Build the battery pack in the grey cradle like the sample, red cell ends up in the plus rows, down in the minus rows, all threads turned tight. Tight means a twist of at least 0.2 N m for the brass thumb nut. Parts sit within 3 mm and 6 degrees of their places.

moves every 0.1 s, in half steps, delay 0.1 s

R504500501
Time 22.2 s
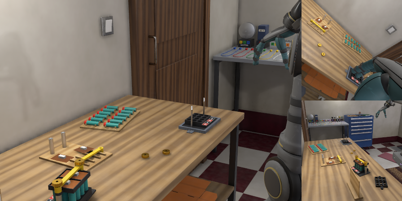C518 R584559515500600500428500570081t513490603i518589604m503590605e580537430

Rm500499500
Ri498500500m500484499
Ri496500500m500463488
Ri496500500m501452468
Ri497500500m502463463
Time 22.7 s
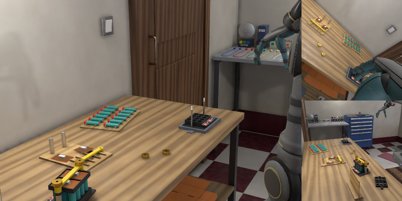C518 R584559515500600500428500570079t513490603i516589604m503573604e580537430

Rm502483472
hold
Rm500498494
Rm500499495
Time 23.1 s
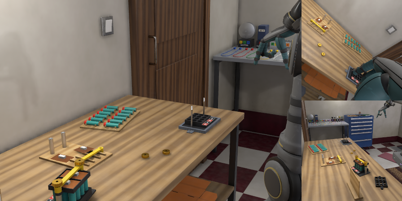C518 R584559515500600500428500570061t513490603i513589604m505537568e580537430

B501498501
B503493502
B507485504
B511477506
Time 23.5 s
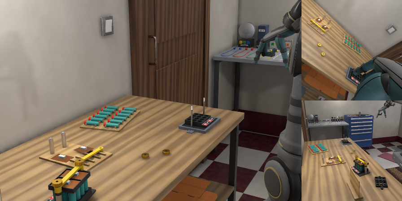C518 R584559516500600500428500570060t513489603i513589604m505536562e580537431

B515470508
B518463510
B521457512
B524451513
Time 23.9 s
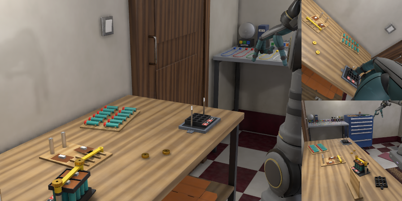C518 R586559528500600500427500568060t513489603i513589604m505536562e584537444

B527446514
B529441516
B531438517
B532435518
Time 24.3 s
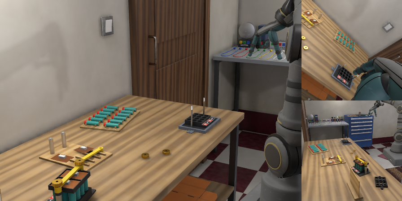C518 R589559551500600500424500565060t513489603i513589604m505536562e590537466

B533433518
B534432519
B534432519
B533432518
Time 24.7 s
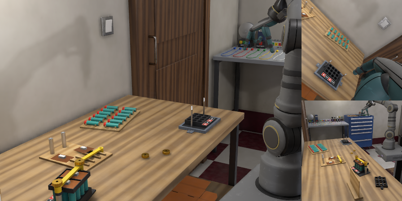C518 R592559576500600500421500562060t513489603i513589604m505536562e596537495

B532434518
B531437517
B530440517
B528444515
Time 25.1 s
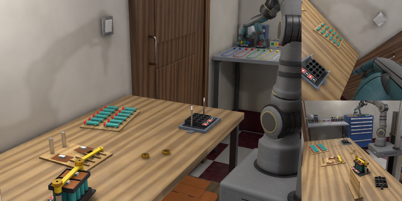C518 R593559608500600500418500557060t513489603i513589604m505536562e602537523

B526449514
B522455512
B519461511
B516468509
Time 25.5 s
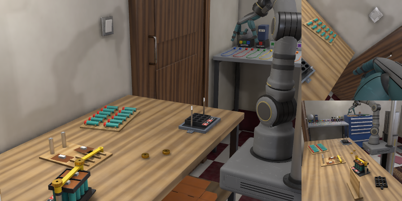C518 R592559629500600500416500554060t513489603i513589604m505536562e604537547

B513475507
B509482505
B504490503
hold
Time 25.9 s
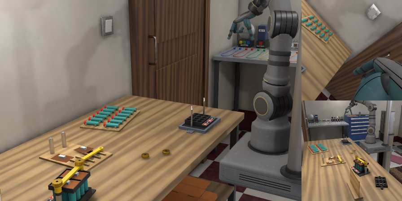C518 R591559643500600500414500552060t513489603i513589604m505536562e605537559

hold
hold
hold
hold
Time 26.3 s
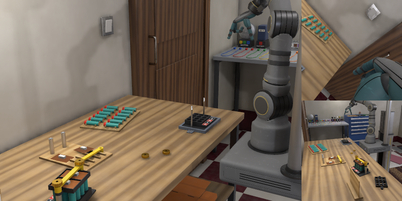C518 R591559644500600500414500551060t513489603i513589604m505536562e606537559

R483504504500512500500t500505501i500496501
R463510505499524502500t500510501i500490501
R440516508499542502500t500512501i500488501
R420520510499554502500t500513500i500487500
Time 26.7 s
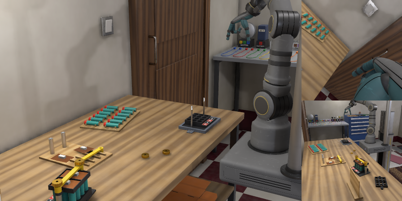C518 R588560644500600499419500559050t513496604i513582605m505536562e606537558

R397524514497562503500t500512500i500487500
R379528517498564506500t500512500i500487500
R364532519495560509500t500513500i500488500
R354534521495554512500t500512500i500489500
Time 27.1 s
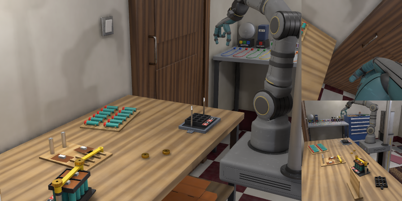C518 R570565646498600498445500584028t513510605i513566605m505536562e607537553

R350536520495548514500t500509500i500495500
R348536521495544517500t500502500i500496500
R350536520496540520500t500503500
R350538520496538523500t500503499i500496499
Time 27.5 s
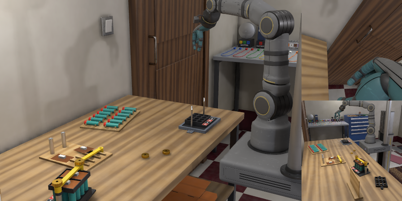C518 R547570649491599497469500595015t513520605i513559605m505536562e600537559

R350538520496536526500t501514496i501485496m500500498
R350538520496534529500t500503500i500498500m500501500
R352538520498532530500t501510498i501491498m500500499
R352540520499530531500t499494502i499508502m500500501
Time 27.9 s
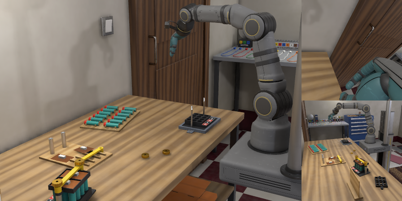C518 R517577653474597498493500600004t513527603i514550604m505536561e590539570

R354542518502530534500i499506501m500500501
R354544518504528535500
R359552518505526537500
R365560517505524537500
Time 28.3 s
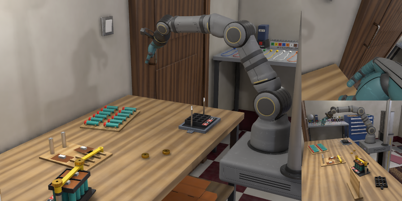C518 R491585656456590505510500599011t513523605i513556605m505537562e575546579

R383574515506522532500
R402586512505518528500
R424594511504514522500
R441598510505510518500
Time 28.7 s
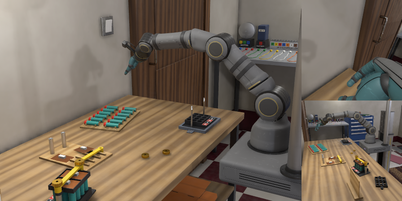C518 R470598658442580513522500598012t512522605i513556605m505537562e560558582

R450600509505510515500
R452602506505508515500
R452600506505508515500
R456598504504506514500
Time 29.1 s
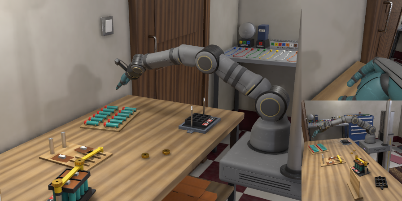C518 R461613660436575518527500596012t512522605i513556605m505537562e551569583

R468584504502506510500
R482568503502504507500
R493540502
R499518502
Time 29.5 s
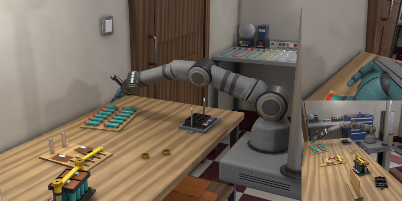C518 R455630660432570522531500595012t512522605i513556605m505537562e545581583

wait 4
R502498501
hold
R502498501
R502498501
hold
hold
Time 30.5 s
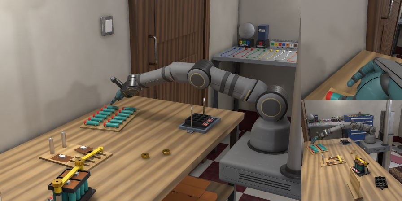C518 R455631661431569522531500595012t512522605i513556605m505537562e544582582

R504516501
R504532501
R502542501
R497538503
R496524502
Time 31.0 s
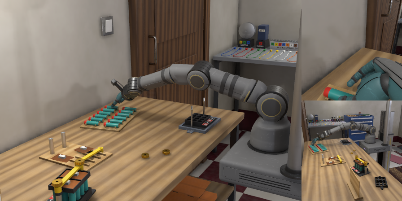C518 R455634661431569522531500595012t512522605i513556605m505537562e543584582

hold
hold
hold
Rt500506500i500496500
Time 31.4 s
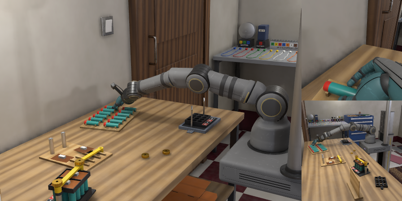C518 R454638661431569522531500595012t512522605i513556605m505537562e543586583

hold
Rt500506500i500496500
Rt500500499i500496500
Ri500496500
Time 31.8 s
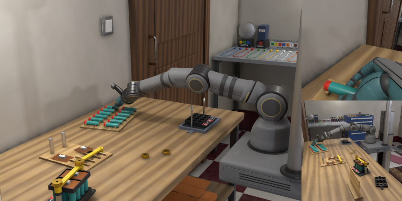C518 R454638661431569522531500595008t512525605i513553605m505537562e543586582

Rt500506498i500497499
Rt501512498i501495498m500500498
Rt501516497i501491497m500500497
R504488501500502497500
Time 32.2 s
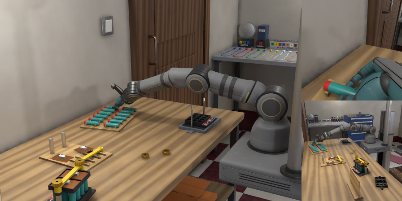C518 R454638661431569522531500595007t512524604i513552605m505537562e543586583

R508466499498502496500t501513496m500500497
R529444494495500485500i502490497m500500497
R562430480489500470500t502512496
R593430464484498454500m500500497e550390491
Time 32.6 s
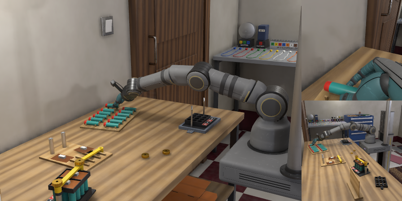C518 R456634661434572522532500595005t512527605i513553606m506537558e544583582

R613440453481498443500e557394489
R621454449479498439500e556412491
R624468449479498436500m500500498
R624476449479498433500
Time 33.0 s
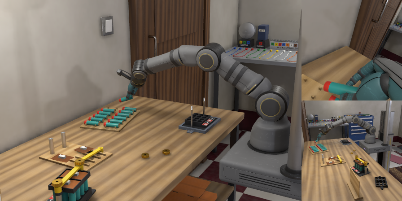C518 R471625655454587515531500595005t512527605i513553606m506537556e553565580

R624482449479498433500
R623486451479498433500t502511497m500501498
R623488451479498436500
R623488451480498435500
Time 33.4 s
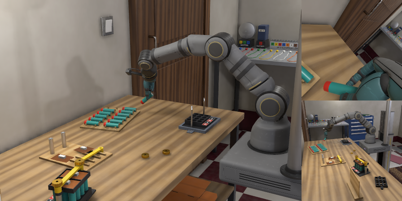C518 R494621646490599504529499596005t512527605i513553606m506537554e560556578

R626490451480500435500
R623492451479500433500
R623492451480500435500
R617494454480498438500
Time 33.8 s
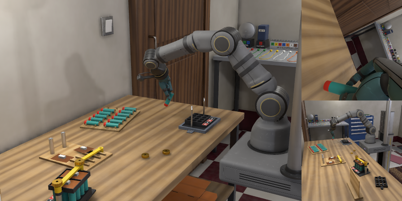C518 R517619636528596492528500596006t513527605i513553606m506538552e564551575

R609494457483498443500
R586506466487500454500
R553524480492500469500
R525532493
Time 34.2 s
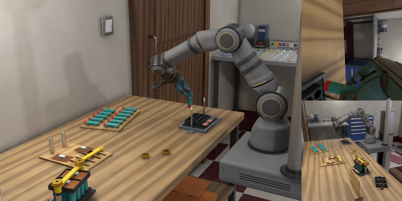C518 R540618627562577483527500596006t513527605i513553606m506538552e567549572

R508524499
R502508501498500499500
hold
hold
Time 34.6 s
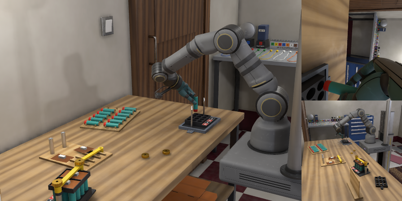C518 R543622626567572481527500596006t513527605i513553606m506538552e565550572

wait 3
R500500500
hold
hold
R504502498504500498500
R510502495507500498500
R510504495
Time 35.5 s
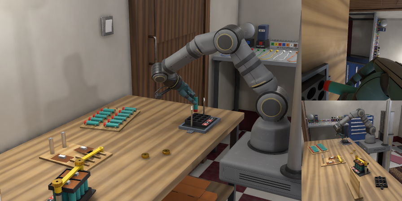C518 R543622626567572481527500596006t513527605i513553606m506538552e565550572

R505504497
R500510500
R500516500
R500518500
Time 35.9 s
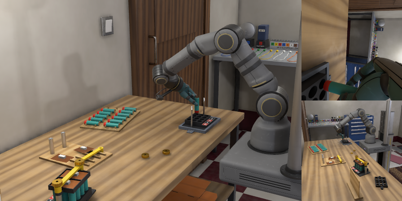C518 R544623625567572483527497596006t513527605i513553606m506538552e565549572

R502516501
R500512503
hold
hold
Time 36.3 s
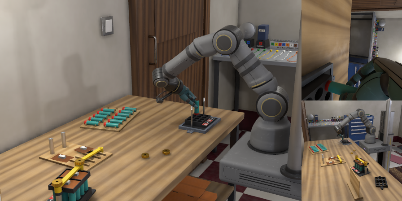C518 R544626625568572483527497596006t513527605i514553606m506538552e564550572

R500498500
Rt503511497i501489496
R500500500
R502506501
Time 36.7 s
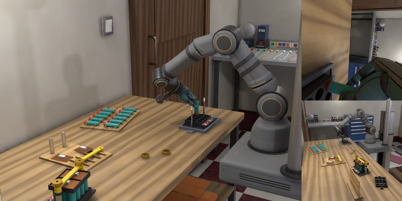C518 R544626625567572483527497596006t513527605i513552605m506538552e564550572

R502514501
R502518501
R499520502
hold
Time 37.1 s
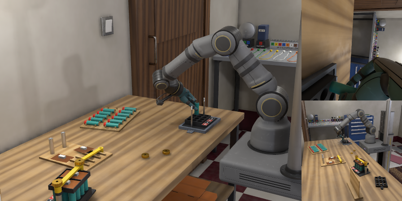C518 R544628625568572483527497596006t514526605i513552605m506538552e564551572

hold
R502502501
hold
hold
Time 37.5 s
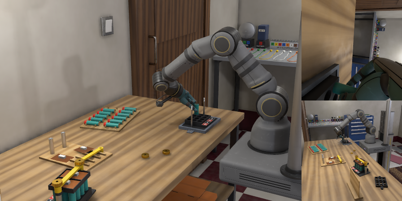C518 R544630625567572483527497596006t513527605i513552605m506538552e563552573

Rt501508498i501492498
Rt500503499i500497499
Rt500499500i500501500
R499498502t501499500i500501500
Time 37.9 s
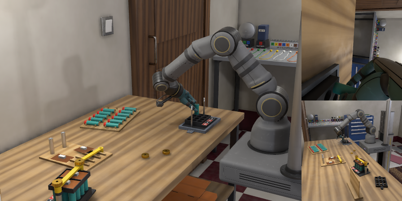C518 R544630625567572483527497596006t513526605i513553605m506538552e563552573

R495484503t501498500i500502500
R488468505t500497500i500502500
R481456507500500503500t500497500i500503500
R471454509502500507500t500497500i500502500m500499502
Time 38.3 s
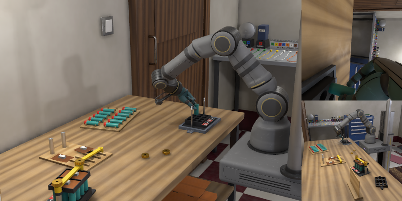C518 R543627626567572483527497596011t513523605i513555605m506538552e563551573

R446468516507500522500m500499505
R421482524511500539500m500498506
R397494529515500553500t500500499m500499506
R389498533515500559500t500501500
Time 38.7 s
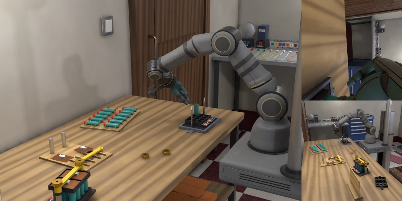C518 R532622629556582487528497596013t513521605i513557605m506536557e563551573

R383500533517500563500m500501503
R383502533517500563500m500500502
R383502533518500564500
R382502535518500564500m500500502e488514514
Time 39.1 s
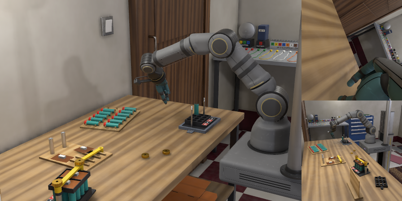C518 R511622635523597495529498596012t513522605i513557605m506536561e561553574

R382504535518500564500
R382504535518500564500
R383506533518500564500
R383508533520500565500
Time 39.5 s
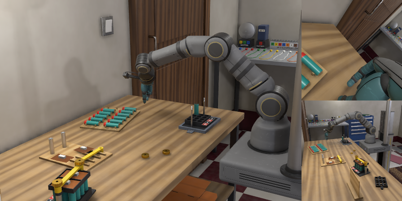C518 R489623641485599506530498595012t513522605i513557605m506536563e558557576

R383512533520500565500
R383516533518500564500
R387520532518500561500
R398526528516500554500
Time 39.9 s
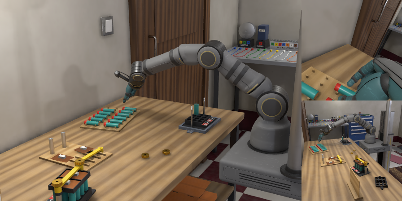C518 R467624647450585517531499595012t513522605i513557605m506536563e552563576

R426534520513500540500
R455538511507500525500
R481530507504500514500
hold
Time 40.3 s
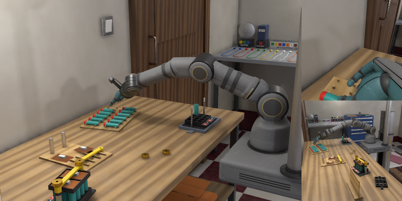C518 R454630650433571522531500595012t513522605i513557605m506536563e545575576

hold
hold
hold
hold
R495516503
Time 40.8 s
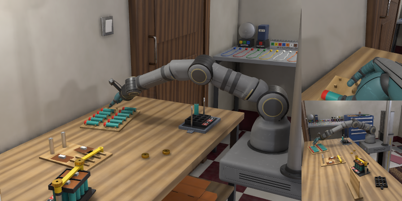C518 R454631651431569522531500595012t513522605i513557605m506536563e544577576

R488530505
R485540505
R488534505
R495522503
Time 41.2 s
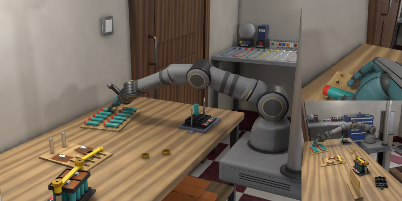C518 R452635651432569522531500595012t513522605i513557605m506536563e542581577

R497510503500500500500
hold
R500498500
hold
